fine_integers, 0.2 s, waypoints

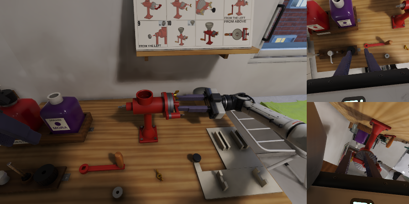R 580 -159 132, 8 100 0, -96 8 -26, 42. L 369 267 230, 34 0 -94, 0 -100 0, 44. Base. Head -6 38. Camera 156 -9 478, 79 -8 -61, -10 -100 0
58032,-15899,13221,-12696,10557,9464,4197,36894,26695,23028,30937,-48,5450,4374,0,0,0,-989,6602

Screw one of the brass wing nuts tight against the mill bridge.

57525,-15849,13321,-12641,10604,9398,4195,36894,26685,23020,30937,-49,5451,4374,0,-1,1,-988,6617
